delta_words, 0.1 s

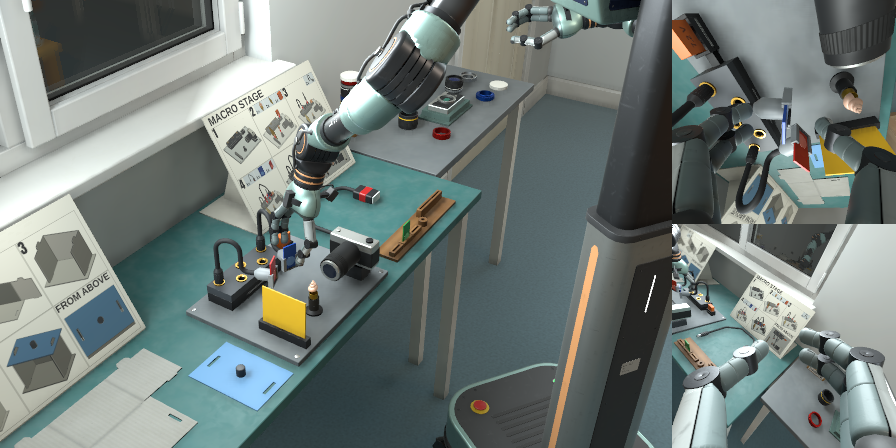R 414 615 1748, -97 24 4, -7 -41 91, 30, tips 0 -24 146, 12 23 146, -12 23 147. L -93 902 1291, -25 96 -8, 56 7 -83, 61, tips 0 40 145, 12 -39 146, -12 -39 147. Base. Camera 1744, 0 55 84, 100 0 0

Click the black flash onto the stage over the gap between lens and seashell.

R right 0 tipaway 0 open 1t500500500i500500500m500500500 L right 3 up 21 away 2 ccw 1 open 1t500500500i500500501m500500500 B500500500
